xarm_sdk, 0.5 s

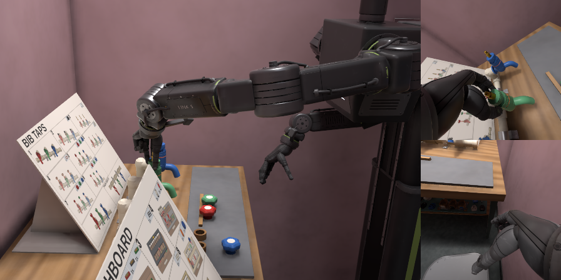R 207 -197 -24, -3 54 -84, 84 -44 -31, 81, tips 13 -10 103, 18 89 104, 3 90 105, -11 90 102, -24 88 86. L 601 43 141, 0 4 -100, -26 97 3, 33, tips 12 -16 105, 20 -62 106, 5 -61 106, -9 -36 48, -18 -35 43. Camera 573 1099 570, -11 -94 -33, -99 10 3
right.set_servo_cartesian([207.1, -197.2, -24.4, -159.6, -26.2, 52.8])
right.set_gripper_position(850)
right.move_thumb(12.6, -10.4, 103.3)
right.move_index(17.7, 89.0, 104.3)
right.move_middle(3.3, 89.6, 105.3)
right.move_ring(-10.5, 89.9, 102.2)
right.move_little(-23.7, 87.8, 85.8)
left.set_servo_cartesian([601.3, 43.0, 140.6, 178.1, 0.7, -165.1])
left.set_gripper_position(344)
left.move_thumb(12.5, -16.4, 104.5)
left.move_index(20.4, -62.4, 105.8)
left.move_middle(4.6, -60.8, 106.1)
left.move_ring(-8.8, -35.5, 47.7)
left.move_little(-18.3, -34.7, 43.2)

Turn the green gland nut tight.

right.set_servo_cartesian([207.1, -198.1, -24.6, -159.6, -26.1, 52.8])
left.set_servo_cartesian([598.1, 40.5, 141.3, 179.6, 0.0, -110.3])
left.set_gripper_position(373)
left.move_thumb(12.6, -15.6, 104.5)
left.move_index(19.3, -63.2, 105.6)
left.move_middle(5.6, -62.7, 105.0)
left.move_ring(-8.7, -32.6, 54.0)
left.move_little(-18.4, -33.5, 48.2)
